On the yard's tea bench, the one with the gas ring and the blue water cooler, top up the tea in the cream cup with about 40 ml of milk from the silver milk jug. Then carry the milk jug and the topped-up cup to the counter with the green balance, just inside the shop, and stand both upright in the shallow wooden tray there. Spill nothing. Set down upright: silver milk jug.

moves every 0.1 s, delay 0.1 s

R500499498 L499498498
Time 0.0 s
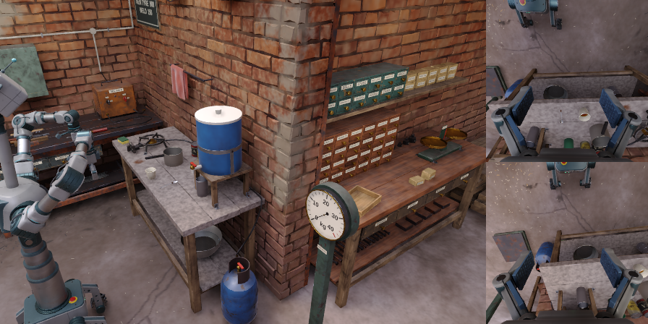C529 R302737644500600500451500587096e314697565 L257737713499600499451500587096e179695722

B503499504
B512495514
R500499499 L501499499 B524491527
B535487539
B544484550
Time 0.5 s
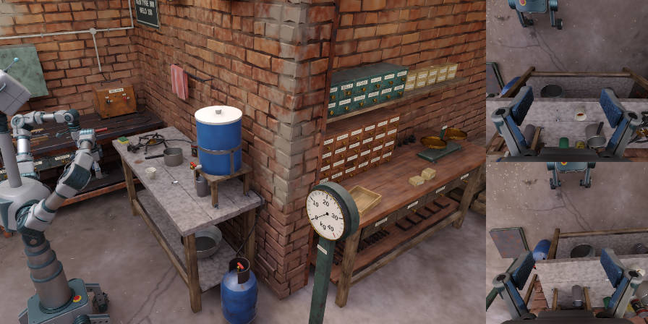C529 R307737650501600500446500584096e321697570 L257737716500600499447501585096e179695721

B552482559
B558481564
B561480567
B560481567
B556482564
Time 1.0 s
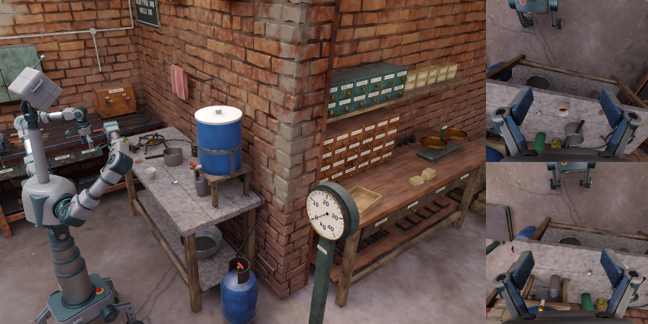C529 R327737677500600500428500570096e356697601 L263737730500600499428500570096e184695717

B551483558
B544485549
B534488539
B523492527
B511496512
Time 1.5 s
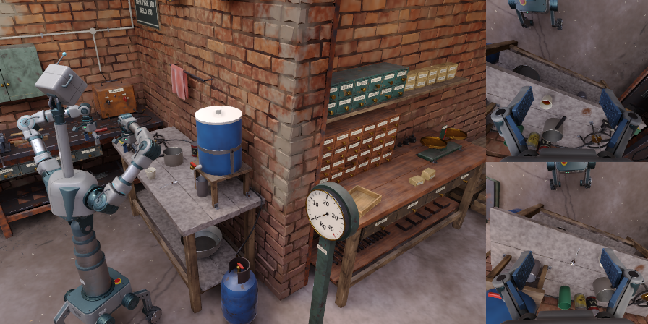C529 R337738703500600500417500555096e381697637 L264737743499600499416500555096e189696715

hold
hold
hold
hold
hold
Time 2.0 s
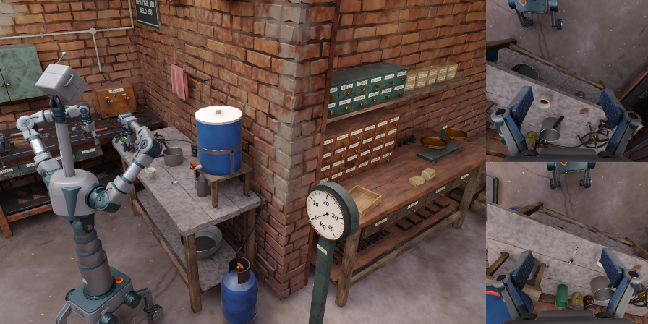C529 R336737704500600500416500554096e383697640 L263737743500600499416500554096e189695715

hold
hold
hold
hold
R500508504502499505500 L498507507504502498500
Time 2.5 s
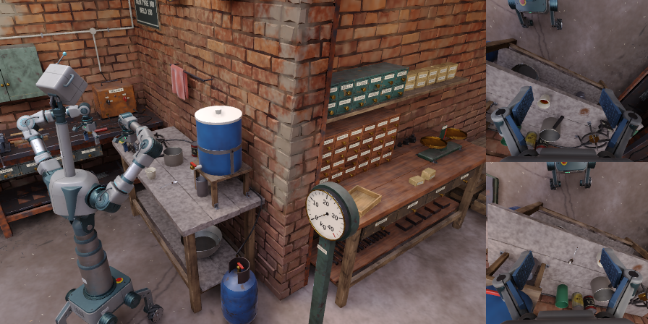C529 R336737704500600500416500554096e383697640 L263737744500600499416500554096e190695715

R500519510504499510500 L496517516508504496500
R500530515505498516500 L493527525512508494500
R499537519507498521500e530537502 L491534532515512492500
R499541520508500524500e532542498 L491537532517516492500
R500540518509503525500 L492535529518519492500
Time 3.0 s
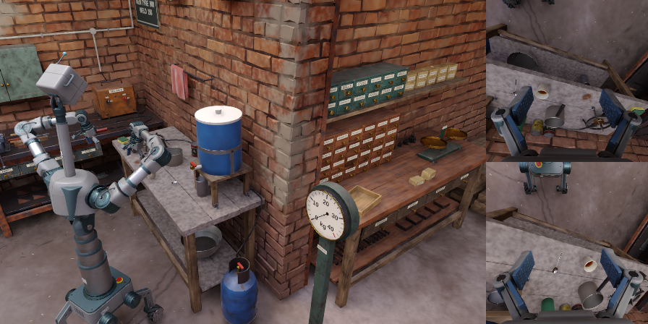C529 R336752712473596508418473551096e393708641 L260751756512598517425497566096e181706719

R501537515510506525500 L495532522518521493500
R503535513510508524500 L499529517518522495500
R507532511509510523500 L503524512517523496500
R510530509508513522500 L505521508517523497500
R513529507507515521500e517540475 L507519505517523497500
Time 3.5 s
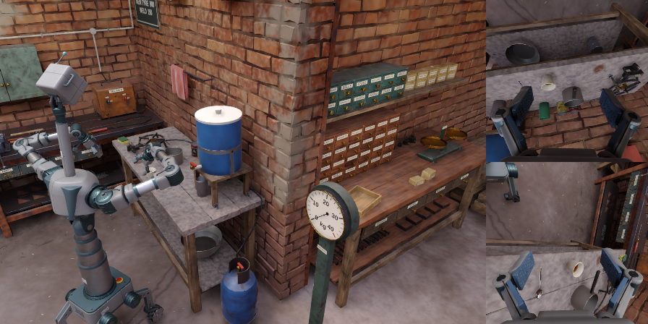C529 R337772721438573529447433552096e408734635 L259768767535586537457480588096e167735723

R516527505507517520500e513538472 L509517502517523498500
R520526502505519519500e510536471 L511515500517523499500
R524524499504519518500e508532467 L513513498517523500500
R527524496503520517500 L513511497517522500500
R529523495501521517500 L514510497518521500500e500528493
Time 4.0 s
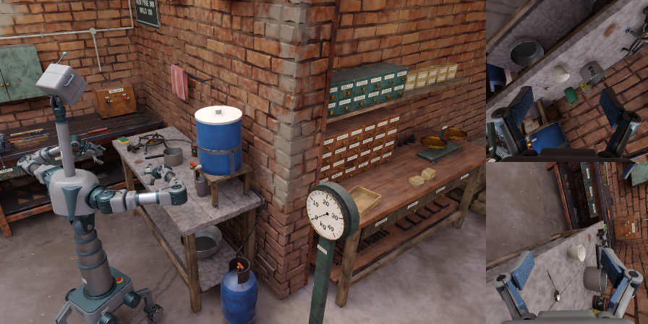C529 R348787723431544558493417555096e415754619 L265777768556572542496452588096e164765723

R531521493500522516500 L515509496519521501500e501520494
R534520491499522515500 L516508495520521502500
R535519488498521515500 L516507495520521502500
R536518487497521515500 L516507496520520503500
R538516486497521515500 L517507497521519504500
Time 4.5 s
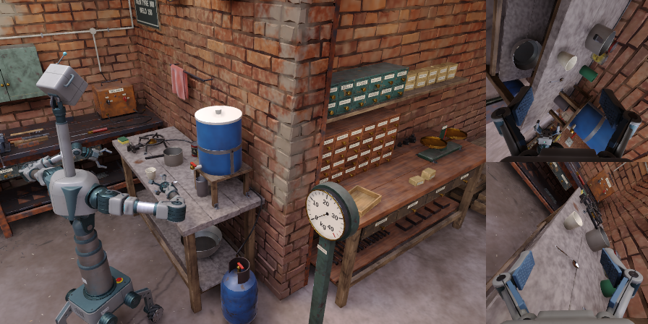C529 R366799719450527582539423549096e415766600 L274783767571558540527425560096e164777720

R538514486496521516500 L517507497522518504500
R537513486496520516500 L516507497523518505500
R534510487497518514500 L515507497523517506500
R533508487498517514500 L515507498522516506500
R532507487498516514500 L514507499522516506500e505487510
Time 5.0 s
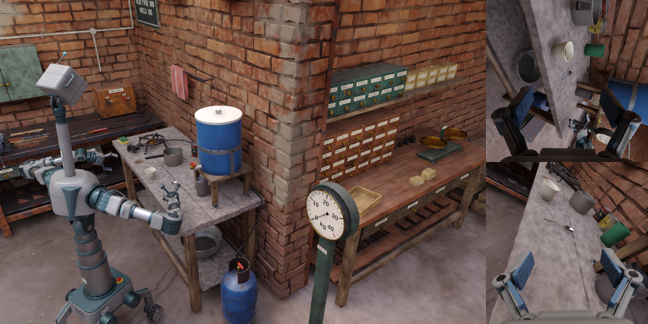C529 R386806712476522594575442533096e411773584 L283787766579548537548413512096e164773721

R533506487498516515500 L513507500522515507500e508505509
R534504488499516515500 L512508501522514508500e511518508
R536504487499517517500 L511509502522514508500
R538503486500518518500 L511509503522513509500
R540501485501518519500 L510509505523512510500
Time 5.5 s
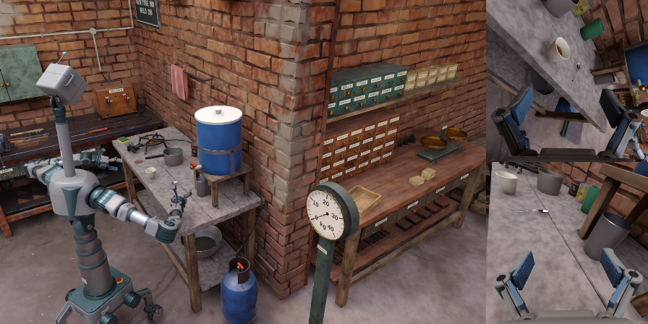C529 R405810705499521598595470507096e406777575 L291793767583545533555426462096e168774726

R540500486502518519500 L510510505523512510500
R535500492503515516500 L509510507523512511500
R527503502504511512500 L508510508522512512500
R518508517506507506500 L506511510523512512500
R509512530507503501500 L505511510522511512500
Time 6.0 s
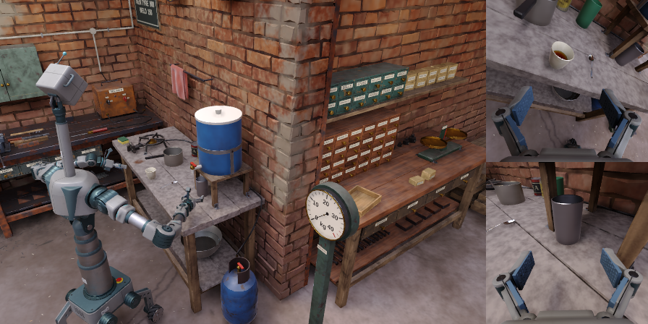C529 R424812702519519596598499481096e403781571 L296799771582547534553462424096e175781730

R504512531506500499500 L503510510519509511500
R502509526504500498500 L502507509516508510500
R501506519503500498500 L500505506512506508500
R500504513503500499500 L499502504509504505500
R500501506 L499500502
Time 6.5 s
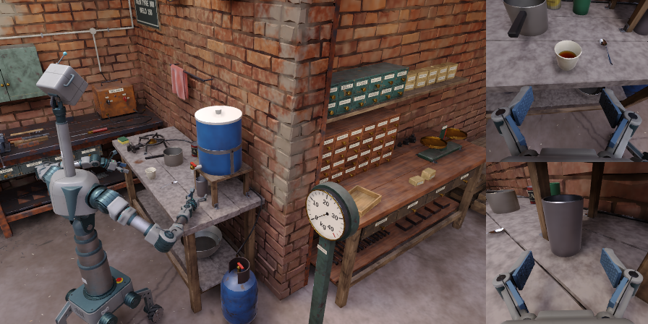C529 R427818716520510597598500480096e400799584 L298804775578550536544497410096e179783733

hold
L500499499500500500500
hold
hold
L499498499
R499497499 L499497499
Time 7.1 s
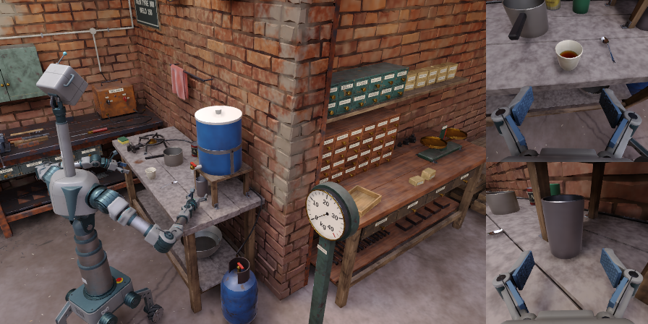C529 R427818717521509597598500479096e399802586 L298804776578550537543500410096e179783733

L498496498
R499497499
hold
hold
R499499506
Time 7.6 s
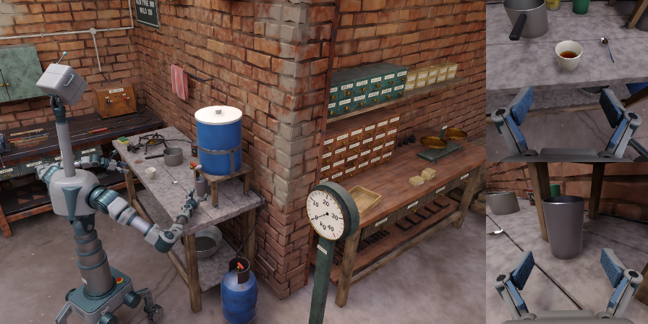C529 R427818717521509597598500479096e399801586 L298804776578550537543500410096e179782733

R500499514501500499500
R503498521502500499500
R504498525
R504498527
R504498527
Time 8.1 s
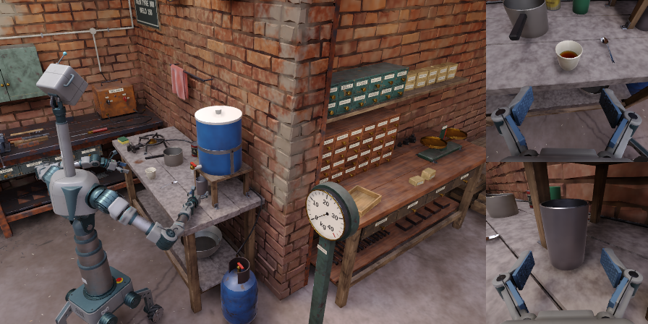C529 R428818726520507598598500480096e400804595 L298804776578550537543500410096e179782733

R505498526
R505498525500500500500
R504499521
R503499516
R501498508
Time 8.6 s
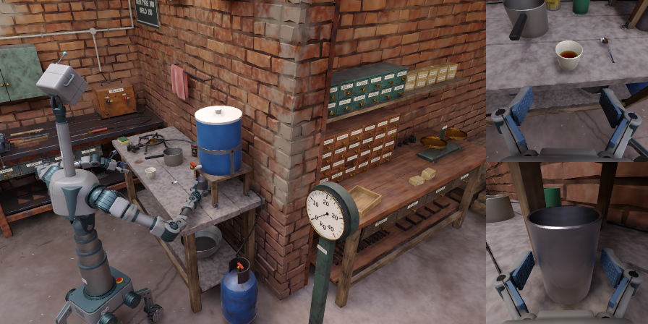C529 R431818741520507598598500480096e401804609 L298804776578550537543500410096e179782733

hold
R500499498
R500499498500500500472
hold
R500498499
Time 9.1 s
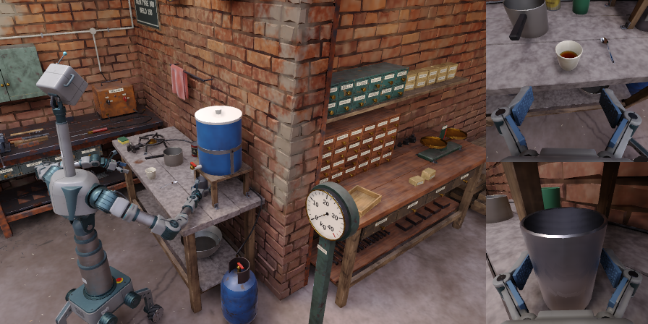C529 R431818743520507598598500480093e401804612 L298804776578550537543500410096e179782733

hold
hold
hold
hold
hold
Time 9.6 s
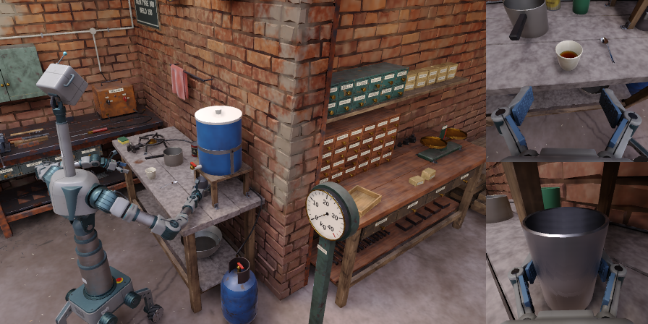C529 R431818743520507598598500480076e401804612 L298804776578550537543500410096e179782733

R499496494
R497494488
R495493478
R493495470
R492496465
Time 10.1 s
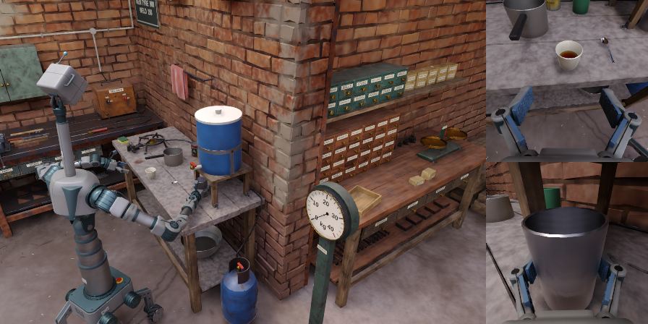C529 R430817738520507598598500480076e402803606 L298804776578550537543500410096e179782733

R492497465
R493497469
R494498475
R496500483
R498502490
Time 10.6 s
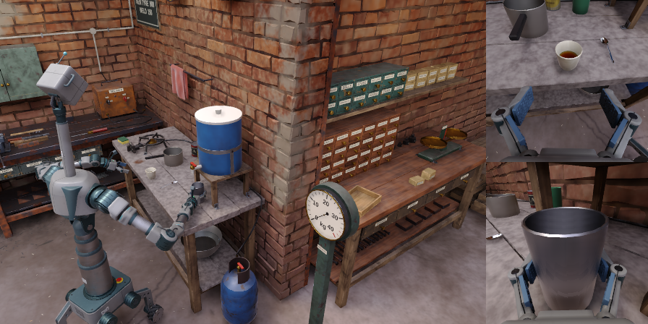C529 R427817721520507598598500480076e400802589 L298804776578550537543500410096e179782733

hold
R499500499500500500519
hold
hold
hold
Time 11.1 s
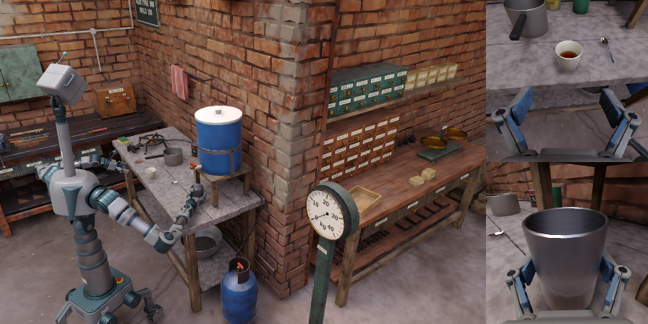C529 R426818718520507598598500480089e398804587 L298804776578550537543500410096e179782733

hold
R499497500496500501500
R499496500490500502500e525461503
R500496498486500503500
R501498497485500503500
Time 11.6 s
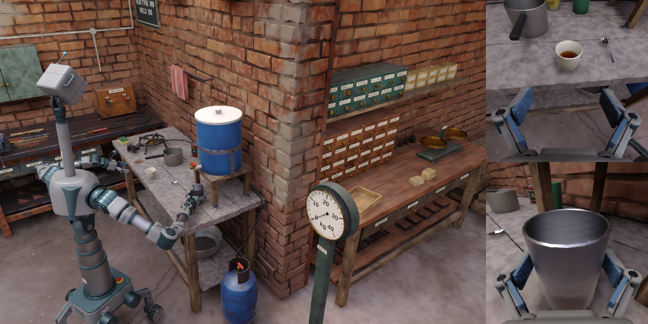C529 R426817719520514597598500480096e403796588 L298804776578550537543500410096e179783733

R503497496485501503500
R501498496487501503500
R500498496492500502500
hold
hold
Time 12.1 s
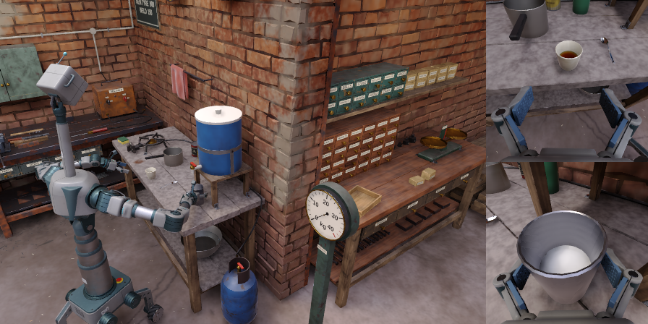C529 R427817718519536591598500479096e412773591 L298804776578550537543500410096e179783733

R499499500500500500472
hold
hold
hold
hold
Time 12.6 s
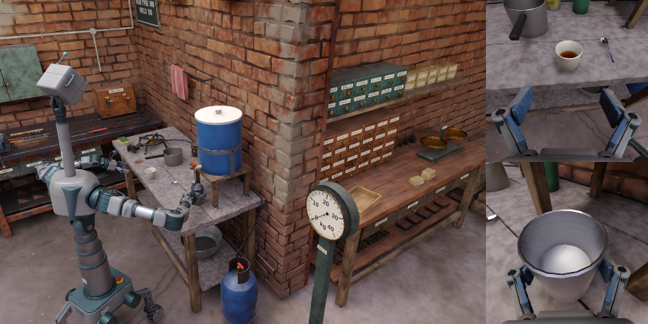C529 R426817718519537591598500479077e412773591 L298804776578550537543500410096e179783733

hold
hold
hold
R499490499
R497482500
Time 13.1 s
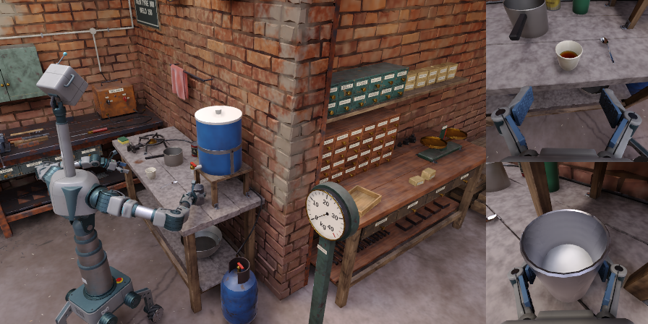C529 R426817718519537591598500479077e412773591 L298804776578550537543500410096e179783733

R486474507500498498500
R473472515500497496500
R463475522500497495500
R458481527500496495500
R458485530500496495500
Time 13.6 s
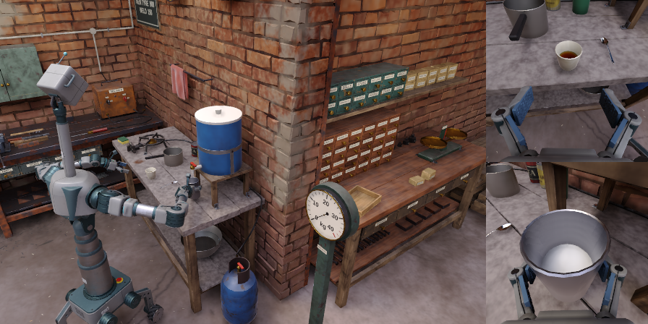C529 R417806724518537591598495482077e414769595 L298804776578550537543500410096e179783733

R459488533500496495500
R459490535500496495500
R461493536500496495500
R462494537500496495500
R463495538500496495500
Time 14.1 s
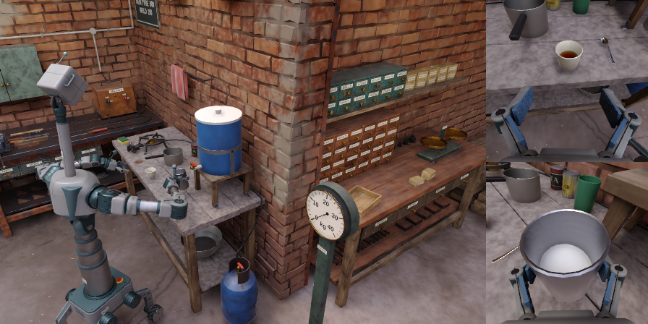C529 R395801743515536592598486490077e414773617 L298804776578550537543500410096e179783733

R463495538500496495500
R464495537500496495500
R465495537500497495500
R464495537500497495500
R464495537500496495500
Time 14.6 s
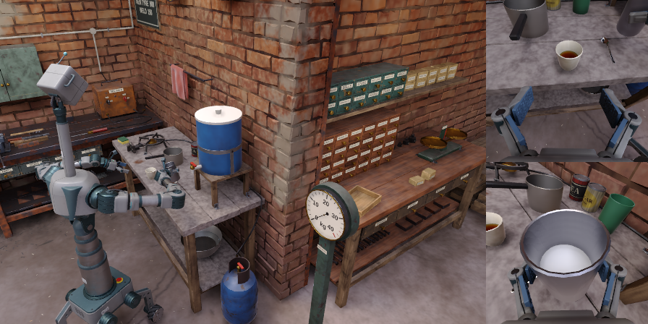C529 R375800765512535593597476496077e406775643 L298804776578550537543500410096e179783733

R465495537500496495500
R465495537500496495500
R466495536500497495500e467498539
R470496531500497493500e467499535
R476497524500498490500
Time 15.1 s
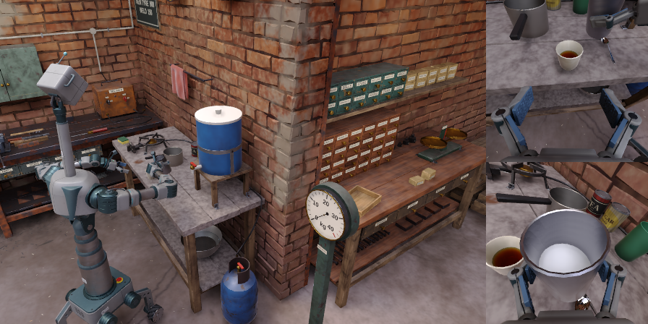C529 R356798786509535593594467503077e391773665 L298804776578550537543500410096e179782733

R486498514501498488500
R494498505501499487500
R499499499501500487500
R500499498501500487500
R500500498501500486500
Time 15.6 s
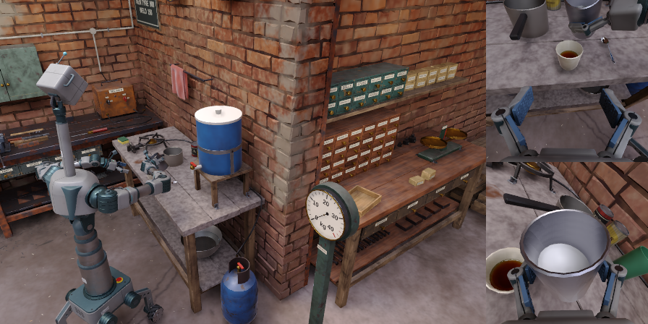C529 R348799794514532594585447505077e382772674 L298804776578550537543500410096e179783733

R500500498501500486500
R500499498501500488500
R499498498501500490500
R499498498500500494500
R500498498
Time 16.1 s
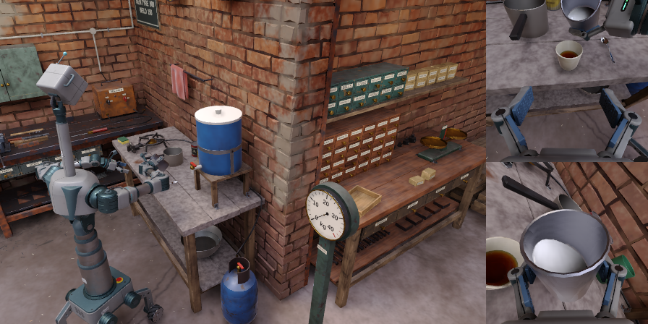C529 R348800794521526594570429504077e380771676 L298804776578550537543500410096e179783733

R501498498500500499500
hold
hold
hold
hold
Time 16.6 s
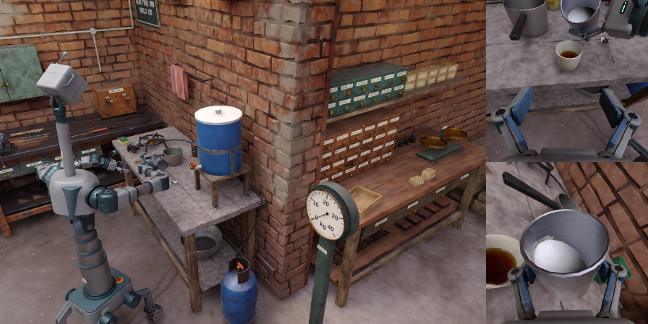C529 R348800794521526594568427504077e380770676 L298804776578550537543500410096e179783733

hold
hold
hold
hold
R499497499501500498500
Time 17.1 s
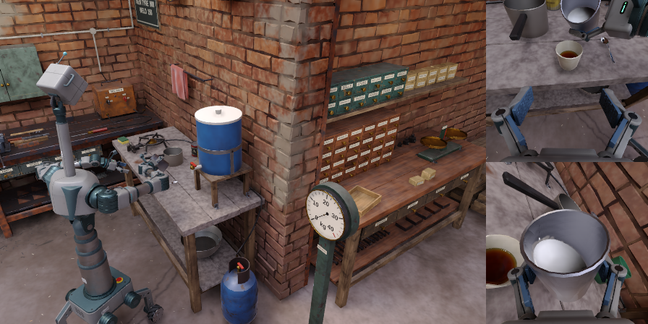C529 R348800794521526594568427504077e380771676 L298804776578550537543500410096e179783733

R497497500501500495500
R497497501501501491500
R498496501501500489500
R499496500501500487500
R500496500501500485500
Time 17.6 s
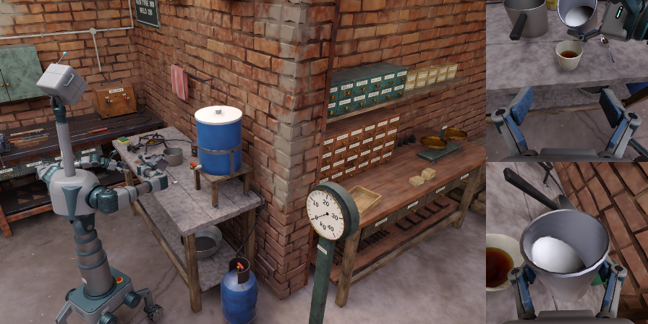C529 R346800795524522594560420503077e377770678 L298804776578550537543500410096e179783733

R499496499501500486500
R499495498501500488500
R499495498501500492500
R500497498500500495500
R500497498500500497500
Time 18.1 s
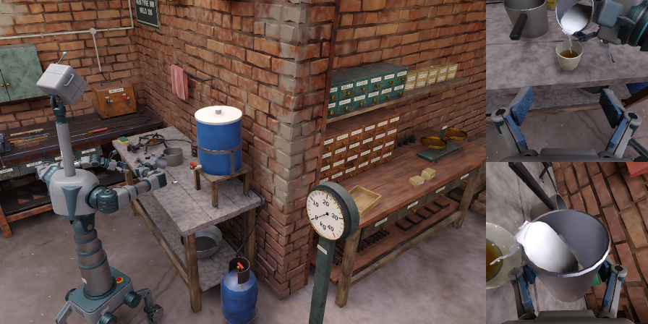C529 R346799796529514595540408502077e375768680 L298804776578550537543500410096e179783733

R500497498500500498500
R499497498500500498500
hold
R501499498500500508500
R502501498499500519500
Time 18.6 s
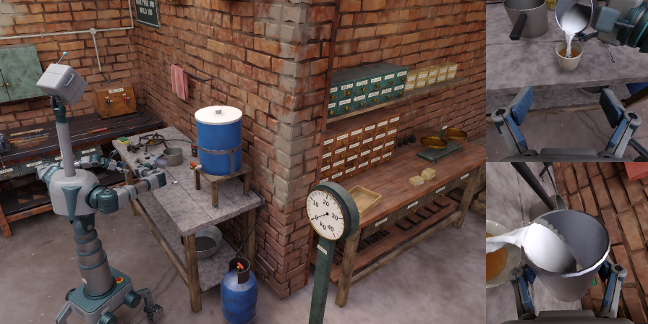C529 R346799796529513595536407502077e374768680 L298804776578550537543500410096e179783733

R504503498499500526500
R505502498499500529500
R504499499499500524500
R505496498499500517500
R506494494500501515500
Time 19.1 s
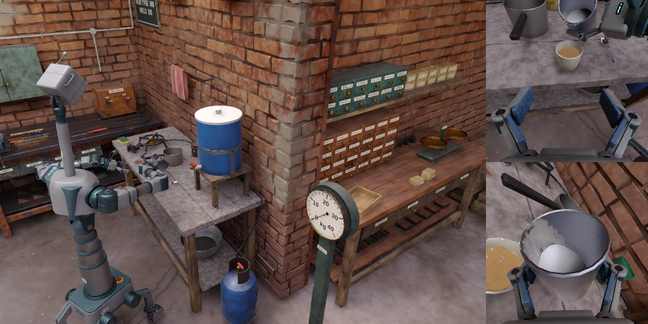C529 R348801796520527594572431504077e379772677 L298804776578550537543500410096e179783733

R510494488500502516500
R514494476500504515500
R519493464501506512500
R521493457502507510500
R522493456502507509500
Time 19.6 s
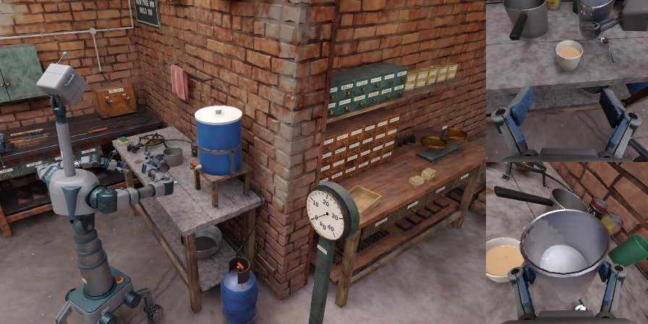C529 R354799786517532593589454499077e389773668 L298804776578550537543500409096e179783733

R522493457502507509500
R521493457502507509500
R521493456502508509500
R521494456501508508500 L501499499
R521494456501507508500 L507500500499499502500
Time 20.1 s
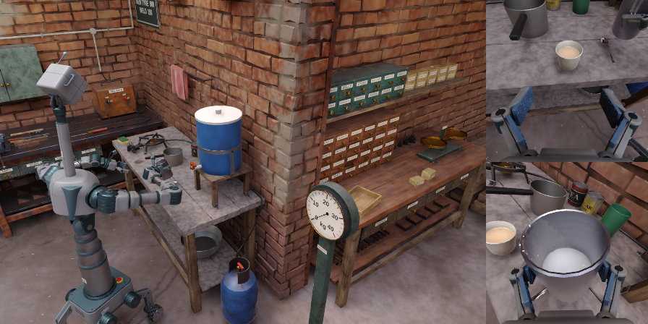C529 R365796763524533591595471486077e402777649 L298804776578550537543500409096e179783733

R522494456502507509500 L513502502498497504500
R522493456502508509500 L522506505497495506500
R522494456501508509500 L528507507496494507500
R522494456501508509500 L530508507496494508500
R521494458501507509500 L529507506496494508500e548519514
